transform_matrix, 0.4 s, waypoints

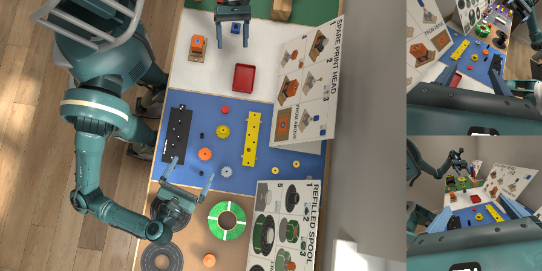R 334 -305 265, 29 95 -14, 95 -27 17, 110. L 393 119 244, 18 -84 -51, -96 -27 11, 74. Base. Camera 382 -445 1368, -3 22 -98, 99 16 1
right matrix: -0.122 0.949 0.292 0.334 0.181 -0.268 0.946 -0.305 0.976 0.168 -0.139 0.265; gripper: 0.110
left matrix: 0.232 -0.955 0.182 0.393 -0.470 -0.274 -0.839 0.119 0.852 0.109 -0.513 0.244; gripper: 0.074
base: 0.000 0.000 0.000

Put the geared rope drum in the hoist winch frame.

right matrix: -0.122 0.949 0.292 0.335 0.181 -0.268 0.946 -0.305 0.976 0.168 -0.139 0.265
left matrix: 0.370 -0.904 0.213 0.404 -0.682 -0.421 -0.598 -0.006 0.630 0.076 -0.773 0.160
